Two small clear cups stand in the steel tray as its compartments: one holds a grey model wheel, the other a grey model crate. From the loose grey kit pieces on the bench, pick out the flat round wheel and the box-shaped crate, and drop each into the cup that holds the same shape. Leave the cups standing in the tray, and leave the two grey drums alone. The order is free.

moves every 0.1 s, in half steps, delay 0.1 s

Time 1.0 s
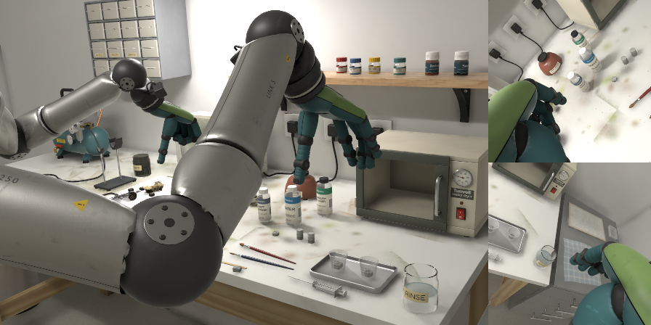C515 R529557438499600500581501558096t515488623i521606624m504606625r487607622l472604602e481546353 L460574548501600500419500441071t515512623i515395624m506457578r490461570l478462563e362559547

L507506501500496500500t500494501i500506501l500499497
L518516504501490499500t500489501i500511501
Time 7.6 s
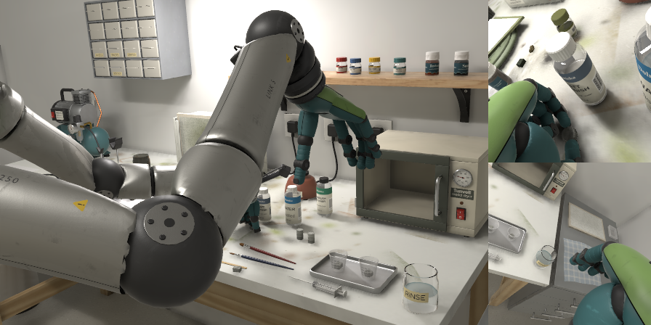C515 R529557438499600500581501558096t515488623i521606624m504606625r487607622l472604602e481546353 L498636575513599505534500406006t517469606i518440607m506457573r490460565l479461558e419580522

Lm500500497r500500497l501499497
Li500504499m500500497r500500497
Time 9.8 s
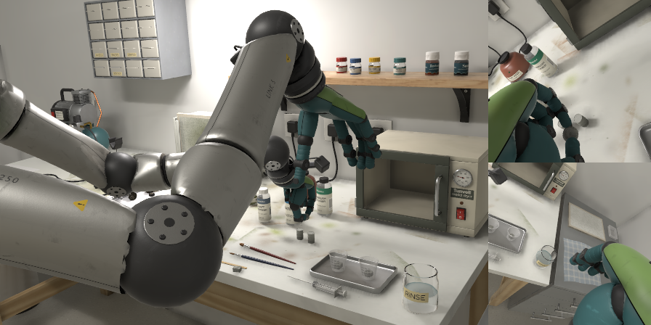C515 R529557438499600500581501558096t515488623i521606624m504606625r487607622l472604602e481546353 L532615531505600502446505416005t518468607i519440608m506456565r490459558l478459552e431576515

L567508415501552504500
L567508415499552504500
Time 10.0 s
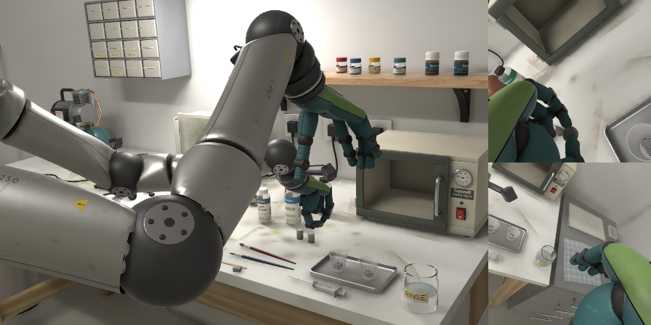C515 R529557438499600500581501558096t515488623i521606624m504606625r487607622l472604602e481546353 L540616522504600502431504428005t518468607i519440608m506456565r490459558l478459552e435574511

L566508416499550504500
L566508416499550504500
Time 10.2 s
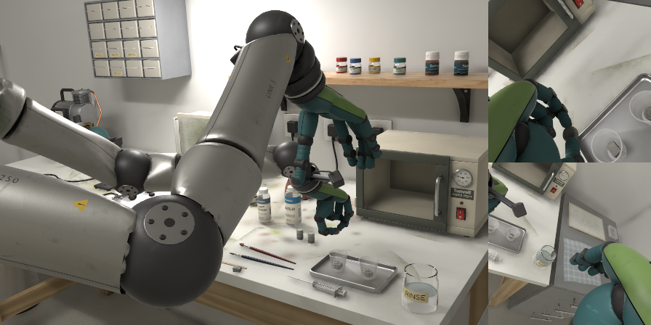C515 R529557438499600500581501558096t515488623i521606624m504606625r487607622l472604602e481546353 L547617512502600501418502442005t518468607i519440608m506456565r490459558l478459552e440572507

L559512423499546504500
L548518438500538503500
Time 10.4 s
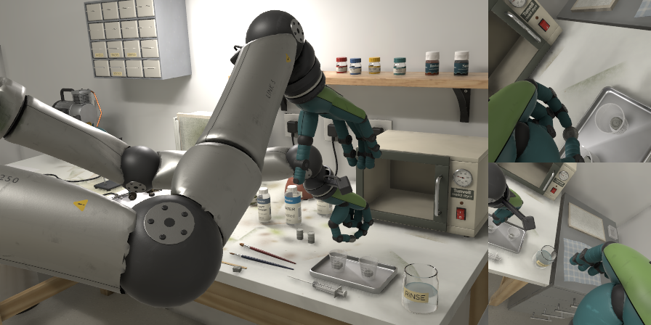C515 R529557438499600500581501558096t515488623i521606624m504606625r487607622l472604602e481546353 L553618504500600500409500458005t518468607i519440608m506456565r490459558l478459552e446569501

L528528466500522500500
L511532489
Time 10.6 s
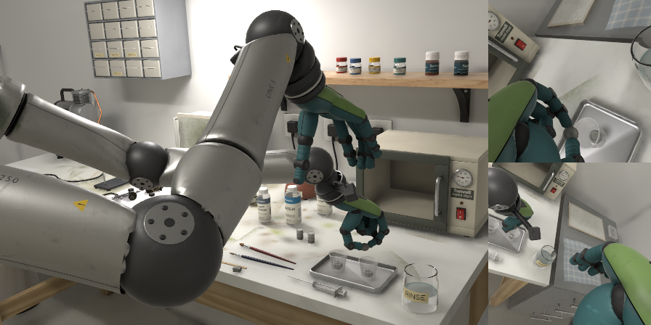C515 R529557438499600500581501558096t515488623i521606624m504606625r487607622l472604602e481546353 L557621499500600501406500467005t518468607i519440608m506456565r490459558l478459552e449566497

L500522500
hold
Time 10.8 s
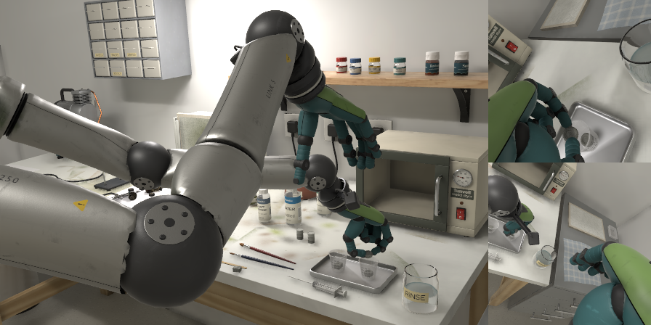C515 R529557438499600500581501558096t515488623i521606624m504606625r487607622l472604602e481546353 L557624499500600500406500467005t518468607i519440608m506456565r490459558l478459552e449567496

hold
hold
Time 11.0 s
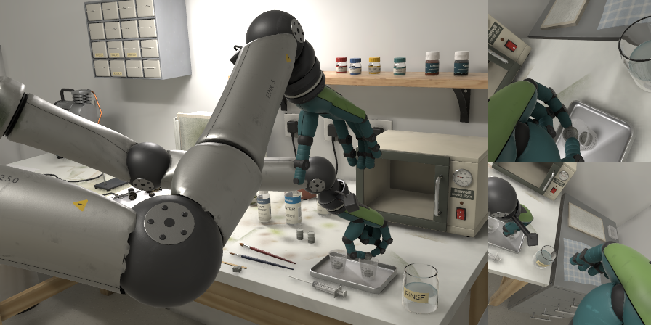C515 R529557438499600500581501558096t515488623i521606624m504606625r487607622l472604602e481546353 L557624499500600500406500467005t518468607i519440608m506456565r490459558l478459552e449567496

Lt499498499i500504498r500499500
Lt500499499i500501499
